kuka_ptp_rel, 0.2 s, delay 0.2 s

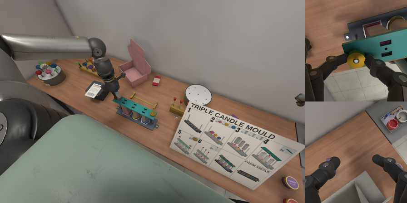R joints 123 51 -123 112 -78 -20 -94, 602 -376 1133, 48 -33 -81, -49 -87 6, 52, tips 0 -36 145, 23 103 129, 0 34 146, -23 103 129. L joints 105 79 -124 116 -71 -6 -163, 394 432 937, 0 0 -100, -31 -95 0, 23, tips 0 22 144, 23 -79 145, 0 -19 146, -23 -84 143. Torso joints 820. Base. Head 29 56. Camera 118 35 1534, 49 27 -83, 48 -88 0

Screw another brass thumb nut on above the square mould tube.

R: GRIP(53.0)
L: PTP_REL {A1 -0.01, A2 -0.02, A3 -0.01, A4 -0.05, A5 0.02, A6 0.02, A7 -0.03}
L: GRIP(24.7)
L: SET_thumb({thumb_x 0.0, thumb_y 4.1, thumb_z 1.0})
L: SET_middle({middle_x 0.0, middle_y -6.9, middle_z 0.3})
